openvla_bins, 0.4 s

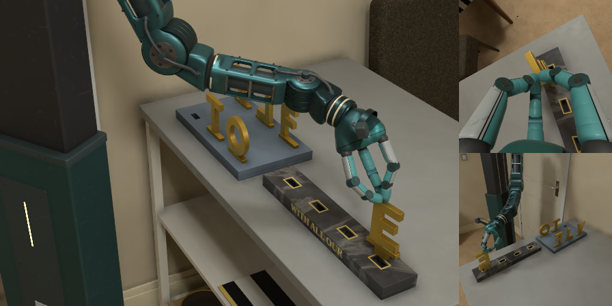R 276 74 1297, 37 93 -5, -75 33 57, 0, tips 0 -1 151, 12 7 149, -7 4 154. Base. Camera 895, -1 -86 -51

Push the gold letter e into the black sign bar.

127 128 128 128 128 128 72 128 128 128 128 128 128 128 128 128 128 128 128
